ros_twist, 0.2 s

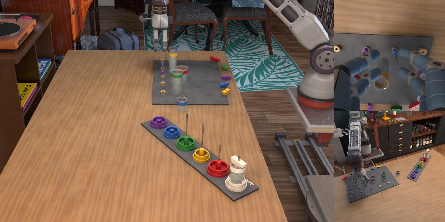R 963 -186 126, 0 0 -100, 8 -100 0, 27, tips 18 -22 147, 18 22 147, -18 21 147, -18 -22 147. Base. Camera 943 1577 772, -1 -88 -48, -100 0 1

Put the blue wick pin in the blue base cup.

twist: {linear: {x: 0.008, y: -0.051, z: -0.141}, angular: {x: 0.03, y: 0.02, z: -0.03}}
gripper: {position: 0.028}
thumb: {thumb_x: 0.000, thumb_y: 0.000, thumb_z: 0.000}
index: {index_x: 0.000, index_y: 0.000, index_z: 0.000}
middle: {middle_x: 0.000, middle_y: 0.000, middle_z: 0.000}
ring: {ring_x: 0.000, ring_y: 0.000, ring_z: 0.000}
cmd_vel: {linear: {x: 0.000, y: 0.000}, angular: {z: 0.00}}
